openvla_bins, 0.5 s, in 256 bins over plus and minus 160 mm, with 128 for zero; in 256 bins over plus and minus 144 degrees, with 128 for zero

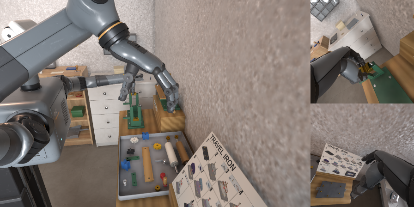R -19 -11 446, -1 90 44, 98 10 -18, 96, tips 17 -13 122, 29 106 123, 6 107 125, -18 107 121. L -179 -87 1531, 2 94 34, 15 34 -93, 22, tips 17 -28 123, 25 -66 125, 6 -66 124, -14 -61 121. Base. Camera 775, 1 -90 -44

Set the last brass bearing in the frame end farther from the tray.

128 128 128 128 128 128 255 128 128 128 128 128 128 128 128 128 128 128 128 127 167 147 126 128 128 18 128 128 128 128 128 128 128 128 128 128 130 127 128 128 128
